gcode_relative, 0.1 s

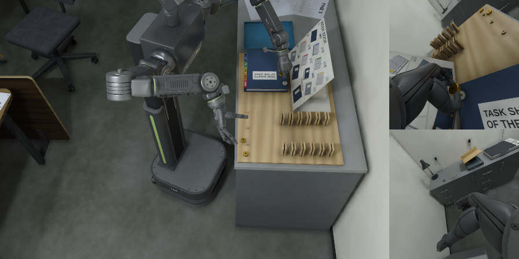R 496 -343 516, 83 20 -53, -4 -91 -41, 81, tips 13 -10 103, 18 89 104, 3 90 105, -11 90 102, -24 88 86. L 463 325 109, -2 8 -100, -68 73 7, 12, tips 15 -22 91, 14 -55 92, 5 -38 52, -9 -35 47, -18 -35 43. Base. Camera 765 -1049 1624, -31 48 -82, 89 44 -8

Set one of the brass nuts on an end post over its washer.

T2 G91 G1 X4.4 Y0.4 Z-7.4 A-0.6 B-0.3 C1.1 S0.0
